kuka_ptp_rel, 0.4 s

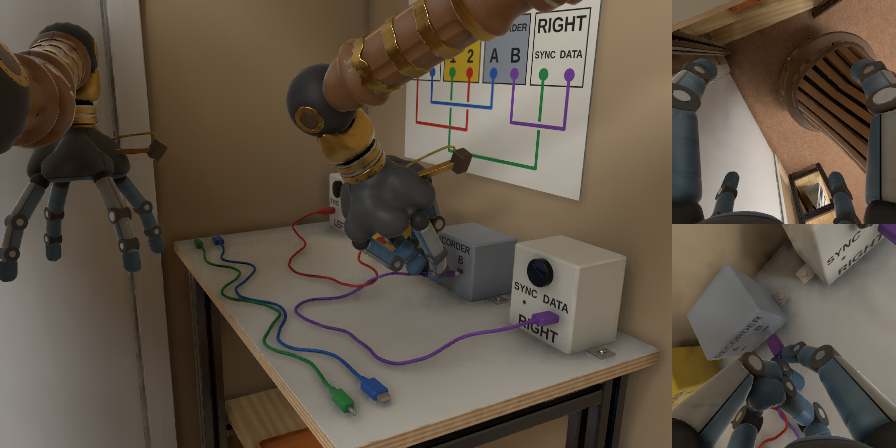R joints 32 74 -128 112 24 -79 -59, 628 -118 853, 56 -15 -82, -79 22 -58, 0, tips 0 18 151, 10 0 179, 0 -24 109, -11 0 179. L joints 89 -45 -45 137 -29 -109 36, 313 247 861, -7 -15 -99, 11 -98 14, 195, tips 0 110 179, 110 0 179, 0 -110 179, -110 0 179. Torso joints 463. Base. Camera 1 -575 1127, 68 69 -26, 71 -70 0

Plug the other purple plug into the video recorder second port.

R: PTP_REL {A1 -0.25, A2 0.76, A3 -0.18, A4 -0.80, A5 0.60, A6 1.20, A7 0.02}
